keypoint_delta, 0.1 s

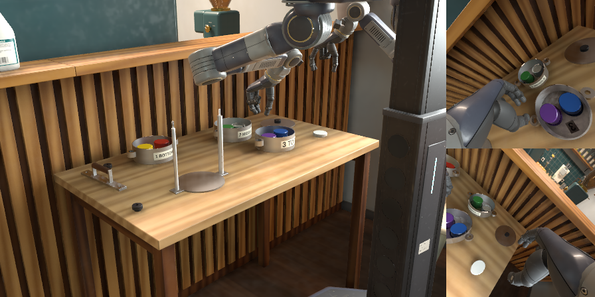R 370 325 1757, 1 100 -1, -78 1 62, 66, tips 15 6 124, 24 87 126, 6 87 125, -10 40 66, -22 39 59. L 122 433 1564, 0 100 1, 75 1 -66, 25, tips 16 -27 125, 24 -67 126, 7 -67 125, -10 -40 66, -22 -39 60. Base. Camera 579, -1 34 94, 100 2 0

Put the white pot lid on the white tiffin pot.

R492517468505501504490500498t500500500i500501500m500501500r500500500l500500500 L460475462502501494498501504t500501501i500500500m500500500r500500501l500500501 B500500500
